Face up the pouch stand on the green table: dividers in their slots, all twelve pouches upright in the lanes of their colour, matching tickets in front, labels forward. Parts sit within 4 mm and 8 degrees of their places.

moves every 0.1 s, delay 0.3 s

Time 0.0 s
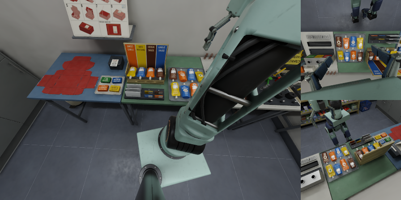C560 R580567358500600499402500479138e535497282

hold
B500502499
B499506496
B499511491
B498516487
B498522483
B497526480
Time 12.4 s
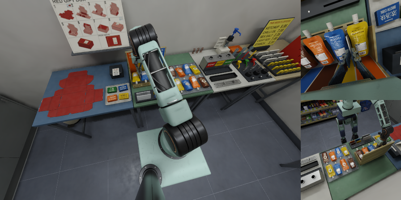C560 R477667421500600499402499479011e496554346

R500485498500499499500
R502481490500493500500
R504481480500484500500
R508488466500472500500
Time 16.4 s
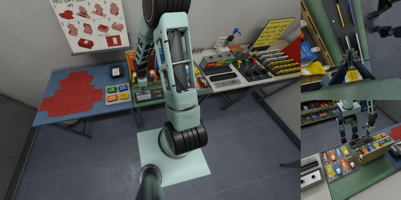C560 R488669368500600499521499402002e511523331

R503471512500510499500
R505470524500519500500
R507473537500527500500
R510478547500535500500
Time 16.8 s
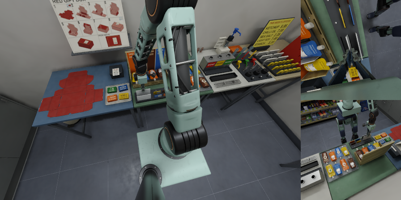C560 R488661369500600499518499402002e513519327

R510486548500539500500
R510491549500542500500e488518516
R510496548501544499500e486523518
R510499548501545499500e489526521
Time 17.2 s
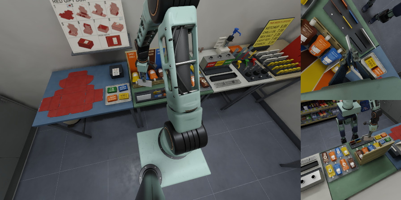C560 R492650386500600499473499404002e514518327

R510502546501543500500
R509503546501541500500
R505509540501530500500
R501515531501518500500
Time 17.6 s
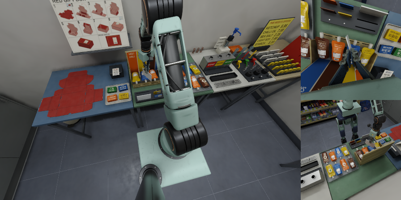C560 R496648407500600498419499442002e509528335

R500522519502509500500
R499525509
R499519504
R500511501
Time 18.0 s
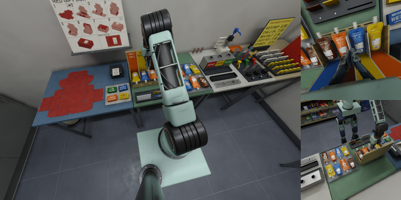C560 R498653423500600498402500479002e507543345

R501504500
R500502499
hold
hold
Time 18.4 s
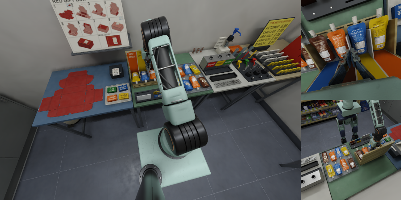C560 R498661425500600499402500479002e506549348

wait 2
R500502500
R499504500
R499505501
R500505501
